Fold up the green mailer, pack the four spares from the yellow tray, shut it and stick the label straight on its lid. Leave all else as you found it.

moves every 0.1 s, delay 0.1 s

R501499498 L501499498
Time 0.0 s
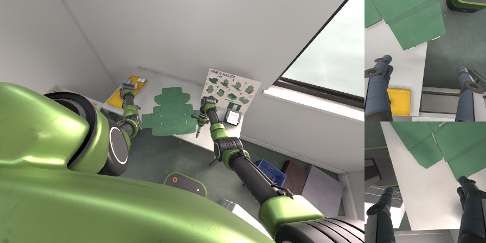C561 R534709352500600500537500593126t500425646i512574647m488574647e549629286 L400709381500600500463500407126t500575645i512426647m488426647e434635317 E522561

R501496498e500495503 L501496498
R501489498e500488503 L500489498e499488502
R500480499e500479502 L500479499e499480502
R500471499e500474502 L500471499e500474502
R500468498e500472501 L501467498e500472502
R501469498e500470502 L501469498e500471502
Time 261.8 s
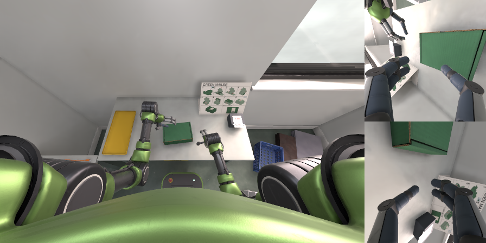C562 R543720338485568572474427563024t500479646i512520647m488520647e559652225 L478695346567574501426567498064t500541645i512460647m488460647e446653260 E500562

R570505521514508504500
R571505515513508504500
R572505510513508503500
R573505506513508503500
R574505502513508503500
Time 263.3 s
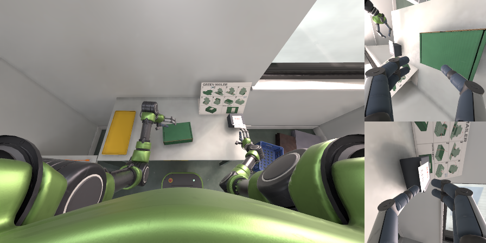C562 R619725346501526597501403526024t500479646i512520647m488520647e558654247 L478695346567574501426567498064t500541645i512460647m488460647e445653260 E500562

hold
R499499499
hold
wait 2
R498499500
hold
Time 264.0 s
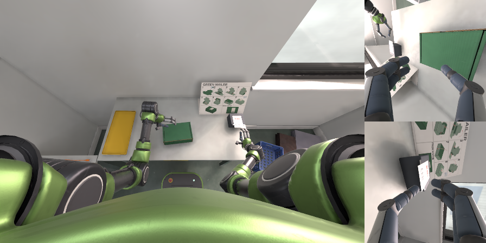C562 R619725345502526597501403526024t500479646i512520647m488520647e559654248 L478695346567574501426567498064t500541645i512460647m488460647e446653260 E500562

hold
hold
hold
R499511514
R499520528500499499500
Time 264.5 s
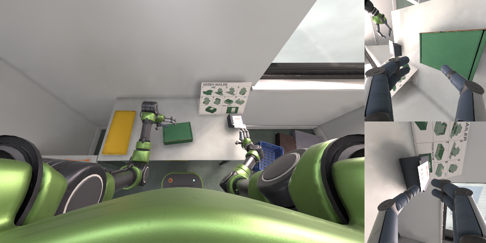C562 R619725346502526597501403526024t500479646i512520647m488520647e559654248 L478695346567574501426567498064t500541645i512460647m488460647e446653260 E500562

R499520536
R499513534
R499505523
R499501512
hold
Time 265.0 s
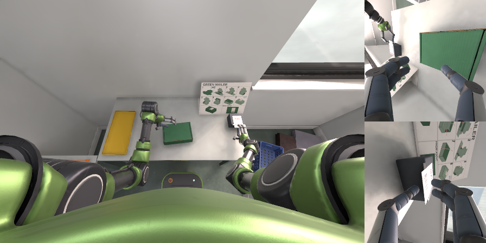C562 R619731357501525597500403525024t500479646i512520647m488520647e566653256 L478695346567574501426567498064t500541645i512460647m488460647e446653260 E500562

hold
hold
hold
Rt500505500i500496500m500496500
Ri500495500m500495500
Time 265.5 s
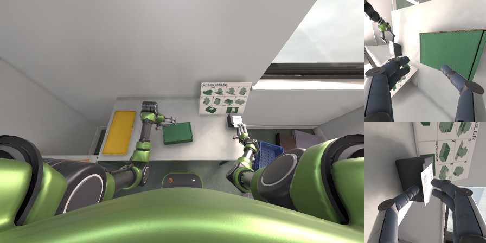C562 R619731358501526597500403526024t500479646i512520647m488520647e567653257 L478695346567574501426567498064t500541645i512460647m488460647e446653260 E500562

Rt500506500i500495500m500495500
Rt500506500i500495500m500495500
Rt500506500i500495500m500495500
Rt500506500i500495500m500495500
Rt500506500i500495500m500495500
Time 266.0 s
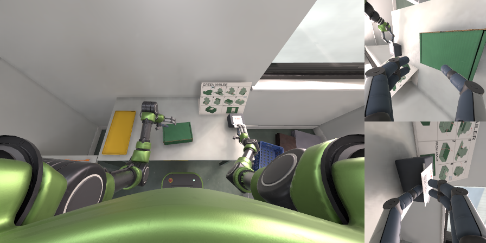C562 R619731358501526597500403526008t500488646i512513647m488513647e567653257 L478695346567574501426567498064t500541645i512460647m488460647e446653260 E500562

Rt500506500i500495500m500495500
R499498500i500495500m500495500
R499490501i500495500m500495500
R499481502t500503498i500498499m500498499
R500469504t500507497i500497498m500497498
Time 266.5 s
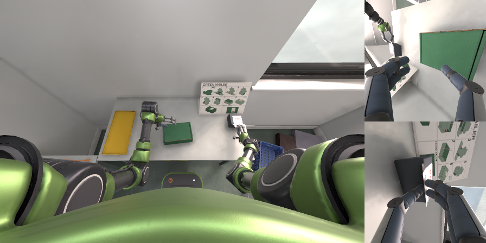C562 R619730358501526597500403526000t500493646i512508647m488508647e567653257 L478695346567574501426567498064t500541645i512460647m488460647e446653260 E500562

R500461505t500510495i500495497m500495497
R499454504m500494497
R499450504i500493497m500493497
R499448504
R500449504
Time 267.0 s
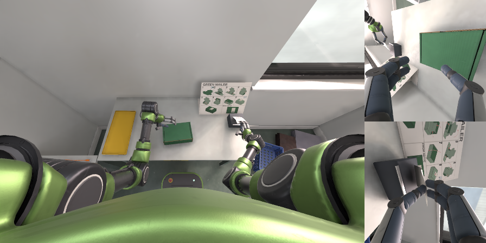C562 R619715360501526597500403526000t500495645i512508646m488508646e562654252 L478695346567574501426567498064t500541645i512460647m488460647e446653260 E500562

R500463503
R499478502
hold
hold
R500498499
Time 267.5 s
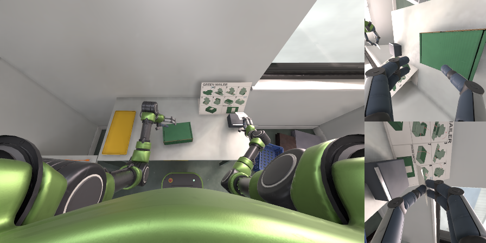C562 R619704362501526597500403526000t500495645i512508646m488508646e560654250 L478695346567574501426567498064t500541645i512460647m488460647e446653260 E500562

hold
hold
hold
R500499499
hold
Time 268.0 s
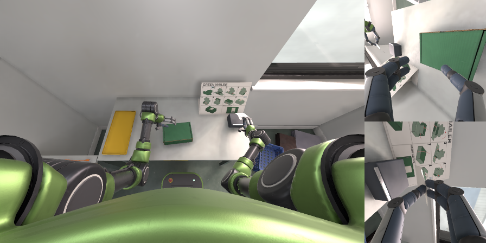C562 R619703362501526597500403526000t500495645i512508646m488508646e560654250 L478695346567574501426567498064t500541645i512460647m488460647e446653260 E500562

hold
R477499499 L500513509500497500500
R454499500 L500526519500494500500
R433500500 L500537527500492500500
R425500500500499500500 L500539528501492500500
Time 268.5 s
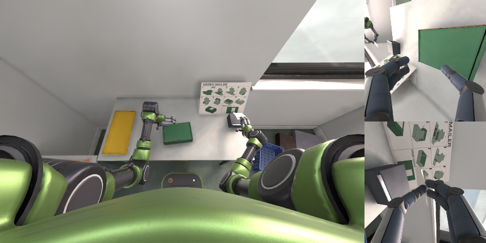C562 R611703362501526597500403526000t500495645i512508646m488508646e558654248 L478700350567574503426567496064t500541645i512460647m488460647e446653262 E500562

R423500499 L499529521501494500500
R423500499
R423500499 L500506504
R424500499
R423499500 L500500499500499501500
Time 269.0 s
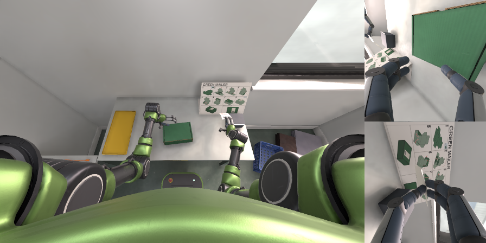C562 R582704362501526597500403526000t500495645i512508646m488508646e551654235 L478709356567574508426567492064t500541645i512460647m488460647e447651267 E500562

R423500500500498501500
R423500500
R423501500 L500499499500500500500
R424500500
R424500499
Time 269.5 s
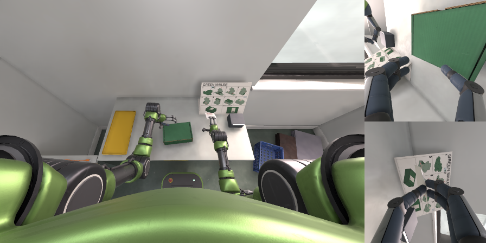C562 R552704362500526596500404526000t500495645i512508646m488508646e555653229 L478709357566575508426567491064t500541645i512460647m488460647e447651267 E500562

R424500496501498500500
R424500493
R425500486500497500500
R427499480500496501500
R431500469500495501500
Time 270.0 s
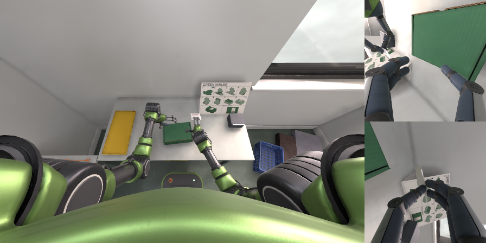C562 R523704360499526597499403526000t500495645i512508646m488508646e559654234 L478709356566574508426567491064t500541645i512460647m488460647e447651267 E500562

R436500461500493501500
R440500454500492500500
R446500452500492500500
R462500463
R479500478
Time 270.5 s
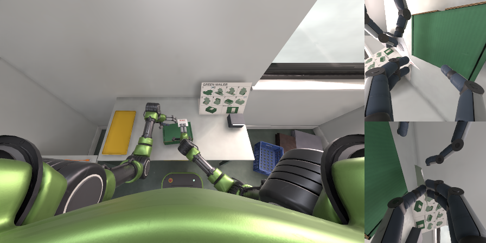C562 R499704345490526596497403525000t500495645i512508646m488508646e563654236 L478709356566574508426567491064t500541645i512460647m488460647e447651267 E500562

hold
hold
hold
hold
R500509499499499500500
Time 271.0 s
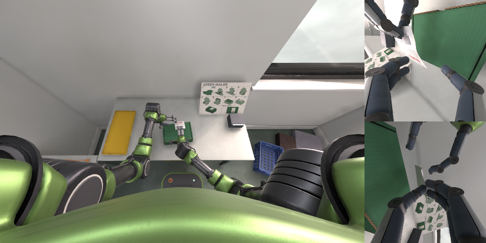C562 R495705341489526596497403526000t500495645i512508646m488508646e564654237 L478709356566574508426567491064t500541645i512460647m488460647e447651267 E500562

R501519498 L503501499500500501500
R501527496497499500500 L519506503500500505500
R502529493496500500500 L537512507499500510500
R502528491493500499500 L552517510498500514500
R502526490490500499500 L557519510498500515500
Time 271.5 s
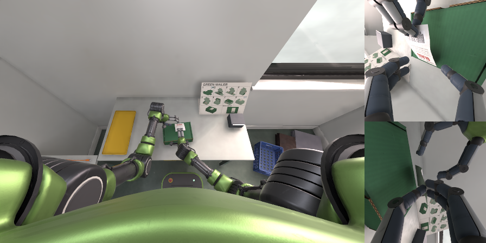C562 R496713341488529595497404528000t500495645i512508646m488508646e563654237 L485711358562578508422562491064t500541645i512460647m488460647e449651269 E500562

R502524490486500498500 L550522508499499514500
R501520492483500498500 L538523505499500511500
R500513494486500498500 L523524503500500508500
R499507496 L512523501500500505500
L505517500500500503500
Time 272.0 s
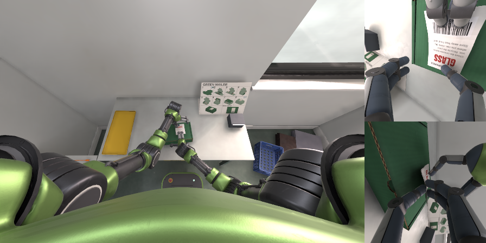C562 R496721337489545589494411545000t500495645i512508646m488508646e560654239 L500720361548587506413549489064t500541645i512460647m488460647e458646279 E500562

L502509499
L502499498
L503489496t500506502
L503485490t500506502
Rt500507497 L502485484t500505501
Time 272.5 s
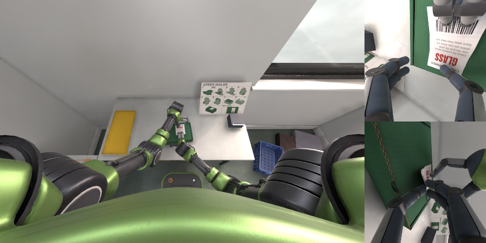C562 R496722337489547588494412547000t500495645i512508646m488508646e560654240 L501721361546589506412546489063t500541646i512460647m488460647e460645281 E500562

L501495483t500501500
L501507487t500499499
L500516493
L500519497
L500514499t500499500
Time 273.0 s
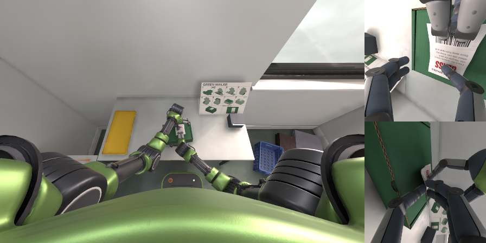C562 R496722337489547588494412546000t500495645i512508646m488508646e560654240 L502721357547588506412547489064t500541645i512460647m488460647e458647277 E500562

hold
Lt500504502
Lt500506502
Lt500507502
Lt500509502
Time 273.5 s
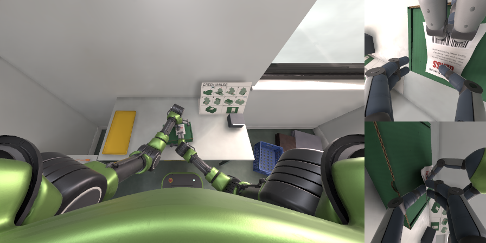C562 R496722338489547588494412546000t500495645i512508646m488508646e560654240 L501722357545589507412546489059t500536644i512460647m488460647e459647278 E500562

hold
Lt500510502
R501500500 Lt500511502
R501500501 L502508499t500512502
Lt500512502
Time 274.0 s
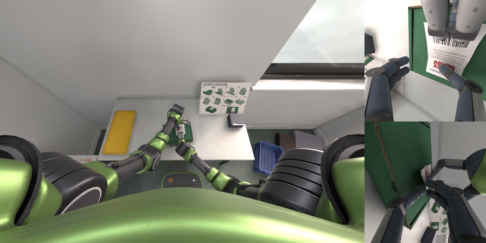C562 R496722338489547588494412546000t500495645i512508646m488508646e560654241 L501722357545589507412545489060t500537645i512460647m488460647e459647278 E500562

Lt500513502
hold
Lt500514501
hold
Lt500515501
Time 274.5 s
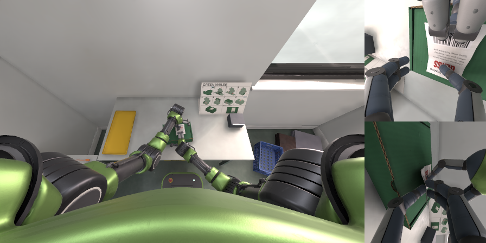C562 R496722338489547588494412546000t500495645i512508646m488508646e560654241 L502722358545589507412545489061t500538646i512460647m488460647e459647278 E500562

Rt500504499i500496499m500496499
Rt500501500i500499500m500499500 Lt500516501
Rt500498500i500502500m500502500
Rt500497500i500503500m500503500 Lt500516500
Rt500496500i500504500m500504500 Lt500517500
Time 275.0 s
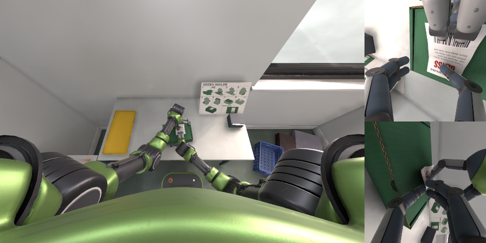C562 R496722338489547588494412546000t500493646i512509647m488509647e560654241 L502722358545589507412545489062t500539646i512460647m488460647e459647278 E500562

Rt500492500i500506500m500505500
Rt500491500i500504500 Lt500517500
Rt500492500i500502500 Lt500517500
Rt500495499
Lt500517500
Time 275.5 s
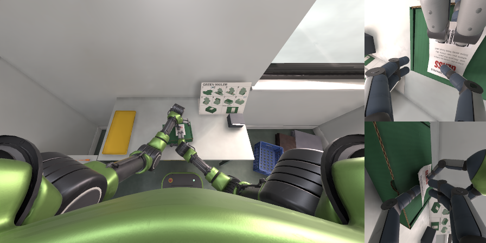C562 R496722338489547588494412546013t500483646i512514647m488514647e560654241 L502722358545589507412545489063t500540646i512460647m488460647e459647278 E500562

R501500499 Lt500518500
R501498496
R501497493t500501500
R502497490t500503500
R502497487 Lt500519499
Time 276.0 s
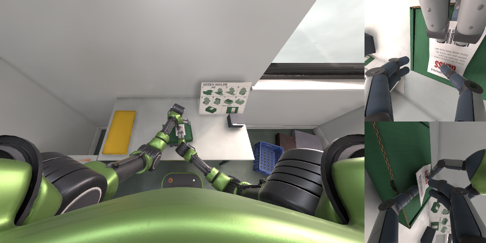C562 R496721337489546588494411546016t500480646i512514647m488514647e560654240 L502721357545589507412545489063t500540646i512460647m488460647e459647278 E500562

R503497484t500505499
R503497480t500506498
R503497476t500507498
R503497478t500507497 Lt500520500
Rt500507497
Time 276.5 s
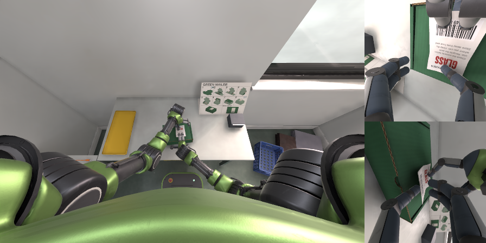C562 R497720333489546588494411546014t500482647i512514647m488514647e563654238 L502722357545589506412545489064t500541645i512460647m488460647e459647278 E500562

hold
Rt500506497
Rt500506497
R500499495 Lt500518501
Rt500501499
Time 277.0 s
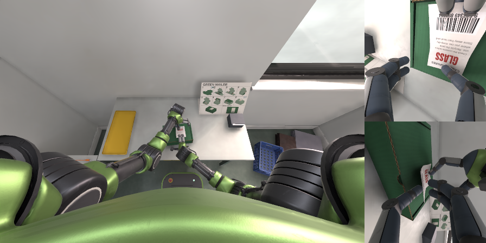C562 R497720330489547588494412546009t500488644i512514647m488514647e565653237 L502721357544589506411545489065t500542645i512460647m488460647e459647278 E500562

Rt500497501 Lt500517501
Rt500496502
Lt500516500
R500501504 Lt500516500
R499501509498500500500 Lt500515500
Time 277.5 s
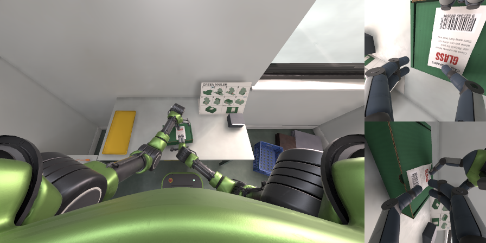C562 R497720330489547588494412546011t500485645i512514647m488514647e565653237 L502721358544589507411545489065t500542646i512460647m488460647e459647279 E500562

R499502514497500500500
R499504518495500500500
R499504517495500500500
R500504512 Lt500514500
hold
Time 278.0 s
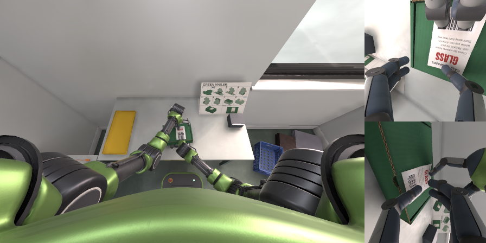C562 R497721335489551585494414550012t500485646i512514647m488514647e562654239 L502721358544589507411545489065t500542646i512460647m488460647e459647279 E500562

R500501503
hold
Lt500514500
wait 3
R499501501 Lt500514500
R499502501
hold
hold
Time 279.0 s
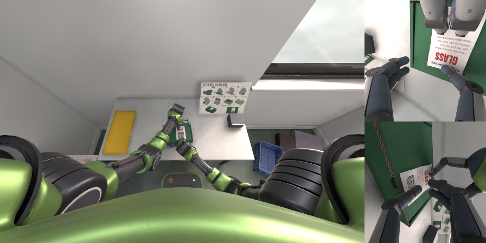C562 R497721336489552585494414551012t500485646i512514647m488514647e561654240 L502721358544589507411545489064t500542645i512460647m488460647e459647279 E500562

Lt500513501
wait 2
R507489485492501497500t500494500i500507500m500507500 L500500498t500498501i500507500m500507500
R517480471486501495500t500485500i500515500m500515500 L500491497t500499500i500502500m500502500
R536476469482499492500t500482500i500518500m500518500 L500487492499501498500t500489498i500508499m500508499
R553479476482497491500i500514500 L501486488500501500500t500478495i500514497m500514497
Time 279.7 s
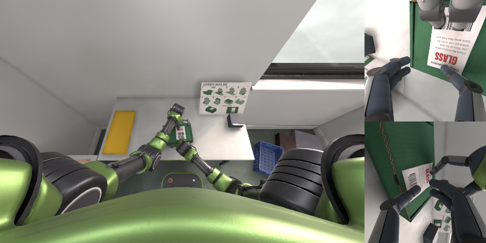C562 R499719332491557582493418556022t500480646i512519647m488519647e563654237 L502721357545589506412545489060t500540646i512463647m488463647e459647277 E500562

R567483484483495490500 L500493483500500502500t500471492i500521496m500521496
R573486489484494489500 L500503482500500502500t500500501i500501501m500501501
R575487492484494489500 L499511487500500503500t500509503i500496502m500496502
R575488495484494489500 L498516492t500513505
R575489495484494489500 L499518497500500502500
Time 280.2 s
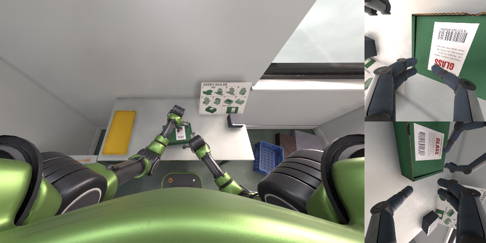C562 R522713325495575566479434572049t500466646i512533647m488533647e565652227 L501719352544590506411544489034t500525644i512474646m488474646e457649273 E500562

R576489495485494488500 L499517498
R576488495485494488500 L500512499
R572488495485495489500 L500507498
R554491496489496492500 L501496498499500501500t500504501
R532496498493498495500 L502487496t500506501
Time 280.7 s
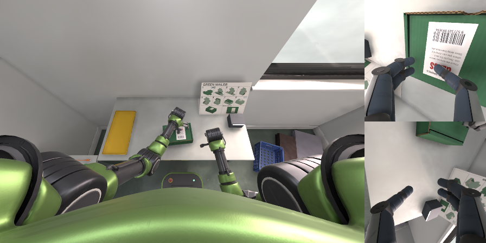C562 R551709323501587550464454581049t500466646i512533647m488533647e558652225 L501724352541591506410542489038t500526644i512471646m488471646e458649273 E500562

L502484488499500501500t500506501
R505499499 L502487480
L501498478t500500501
L501509483t500499500
L500516492
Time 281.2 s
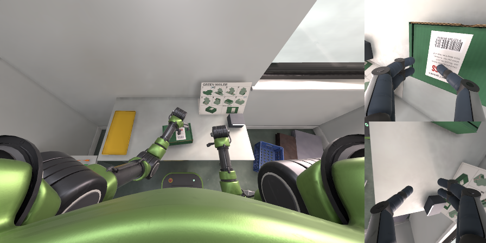C562 R559708322504590544461461583049t500466646i512533647m488533647e556652225 L502720346540591505409540489044t500532646i512471646m488471646e457650268 E500562

L500518497
L500514499
L500507499
L501496499
L502485498t500505502
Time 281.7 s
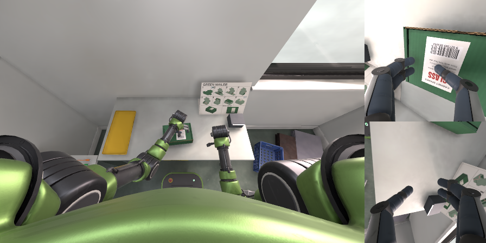C562 R559708323504590544461461583049t500466646i512533647m488533647e556653227 L502724345540592505409540489039t500527644i512471646m488471646e457650269 E500562

L502481489t500505502
L502482479t500502501
L502491471
L503500470t500499499
L502509478
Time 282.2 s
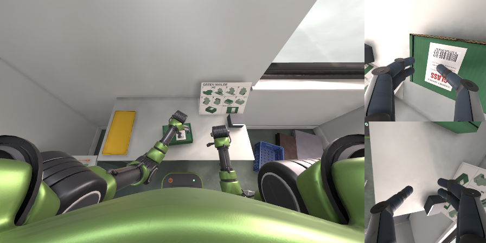C562 R559708322504590544461461583049t500466646i512533647m488533647e556652226 L502719340540591505409540489044t500532646i512471646m488471646e455652263 E500562

L501515487
L501518495
L500518498
L500513498
L499507498500500501500
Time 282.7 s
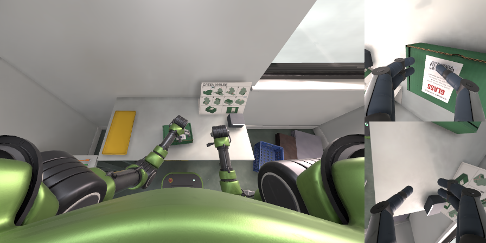C562 R559708322504590544461461583049t500466646i512533647m488533647e556653226 L503724335540591505409541489041t500529644i512471646m488471646e454652260 E500562

L499496498499501507500t500503502
L498486498498501514500t500505503
L494485498497500520500t500506503
L491489499498500523500t500503501
L487495497497500525500t500500499
